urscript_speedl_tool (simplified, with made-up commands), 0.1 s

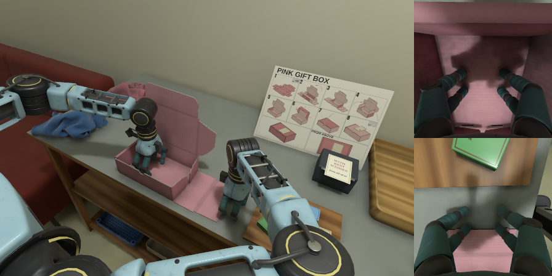R 113 598 413, 3 100 -2, -49 0 -87, 45, tips 19 -31 131, 19 30 131, -19 30 131, -19 -31 131. L -164 597 572, 0 100 0, 49 0 87, 53, tips 19 35 131, 19 -35 131, -19 -35 131, -19 35 131. Base. Camera 614, 3 63 78, 100 -5 0

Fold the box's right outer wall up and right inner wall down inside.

right: speedl(in_tool([-0.025, 0.002, -0.094, 0.00, 0.00, 0.00]), a=5)
right: rq_move(152)
right: set_thumb([0.000, 0.000, 0.000])
right: set_index([0.000, 0.000, 0.000])
right: set_middle([0.000, 0.000, 0.000])
right: set_ring([0.000, 0.000, 0.000])
left: speedl(in_tool([0.000, 0.000, 0.000, 0.00, 0.00, 0.00]), a=5)
left: rq_move(129)
left: set_thumb([0.000, 0.000, 0.000])
left: set_index([0.000, -0.009, 0.008])
left: set_middle([0.000, 0.000, 0.000])
left: set_ring([0.000, 0.012, 0.007])
set_base([0.000, 0.000, 0.00])
